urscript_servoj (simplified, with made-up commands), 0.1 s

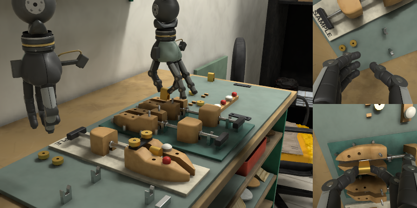R joints 99 15 -114 81 -70 12 -21, 580 -87 999, -1 -1 -100, -100 5 1, 18, tips 0 -20 144, 23 87 141, 0 17 146, -23 77 145. L joints 105 44 -118 81 -74 13 98, 596 351 1038, 0 0 -100, -88 47 0, 20, tips 0 19 145, 23 -18 147, 0 -18 147, -23 -18 147. Torso joints 846. Base. Camera 52 790 1320, 51 -79 -34, -84 -54 1
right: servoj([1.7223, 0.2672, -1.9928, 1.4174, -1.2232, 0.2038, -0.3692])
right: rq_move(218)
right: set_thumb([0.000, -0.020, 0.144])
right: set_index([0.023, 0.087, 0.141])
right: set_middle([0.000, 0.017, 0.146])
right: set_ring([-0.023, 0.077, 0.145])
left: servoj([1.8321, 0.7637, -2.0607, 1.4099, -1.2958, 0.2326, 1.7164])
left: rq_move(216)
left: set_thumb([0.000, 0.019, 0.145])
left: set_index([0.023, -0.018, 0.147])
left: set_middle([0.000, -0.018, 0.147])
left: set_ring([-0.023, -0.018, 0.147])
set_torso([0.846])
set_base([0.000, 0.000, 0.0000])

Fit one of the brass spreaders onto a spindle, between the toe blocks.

right: servoj([1.7175, 0.2665, -1.9940, 1.4169, -1.2193, 0.1993, -0.3688])
right: rq_move(248)
right: set_thumb([0.000, -0.007, 0.140])
right: set_index([0.023, 0.089, 0.140])
right: set_middle([0.000, -0.001, 0.138])
right: set_ring([-0.023, 0.078, 0.144])
left: set_middle([0.000, -0.017, 0.147])
set_base([0.000, 0.000, 0.0001])
